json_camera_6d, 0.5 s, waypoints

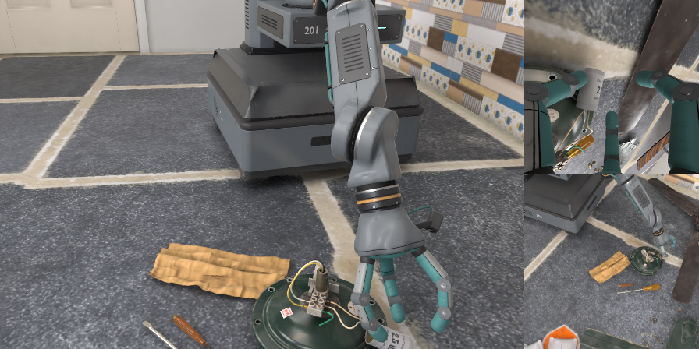R 188 193 588, 19 98 -7, -9 -6 -99, 67, tips 0 -41 147, 36 21 147, -36 21 147. Camera 527, 1 -89 -45
{"arm": {"position": [0.188, 0.193, 0.588], "rotation": [0.977, -0.197, -0.078, -0.091, -0.056, -0.994], "gripper": 0.067, "thumb": [0.000, -0.041, 0.147], "index": [0.036, 0.021, 0.147], "middle": [-0.036, 0.021, 0.147]}}

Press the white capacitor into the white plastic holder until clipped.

{"arm": {"position": [0.186, 0.210, 0.602], "rotation": [0.976, -0.196, -0.094, -0.109, -0.067, -0.992], "gripper": 0.052, "thumb": [0.000, -0.036, 0.146], "index": [0.030, 0.018, 0.146], "middle": [-0.031, 0.018, 0.146]}}
